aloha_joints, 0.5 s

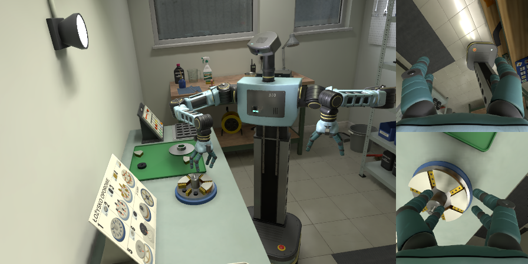R joints 74 55 -76 113 -103 93 93, 453 -217 106, 6 -4 -100, -80 60 -7, 68, tips 19 -58 129, 19 26 131, -19 27 131, -19 -44 132. L joints 139 86 -124 135 -77 99 -41, 331 302 207, 0 0 -100, 0 -100 0, 112, tips 19 66 131, 19 -66 131, -19 -66 131, -19 66 131. Torso joints 727. Base. Camera 1500 288 783, -82 -41 -40, -41 91 -8
[2.430, 1.500, -2.162, 2.353, -1.343, 1.720, -0.718, 1.00, 0.019, 0.066, 0.131, 0.019, -0.066, 0.131, -0.019, -0.066, 0.131, -0.019, 0.066, 0.131, 1.287, 0.968, -1.333, 1.966, -1.789, 1.628, 1.617, 0.61, 0.019, -0.058, 0.129, 0.019, 0.026, 0.131, -0.019, 0.027, 0.131, -0.019, -0.044, 0.132, 0.727, 0.000, 0.000, 0.000]

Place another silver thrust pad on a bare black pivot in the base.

[2.430, 1.498, -2.162, 2.352, -1.343, 1.720, -0.718, 1.00, 0.019, 0.066, 0.131, 0.019, -0.066, 0.131, -0.019, -0.066, 0.131, -0.019, 0.066, 0.131, 1.177, 1.441, -1.296, 2.202, -1.670, 1.503, 1.560, 0.61, 0.019, -0.058, 0.128, 0.019, 0.026, 0.131, -0.019, 0.027, 0.130, -0.019, -0.043, 0.132, 0.727, 0.000, 0.000, 0.000]
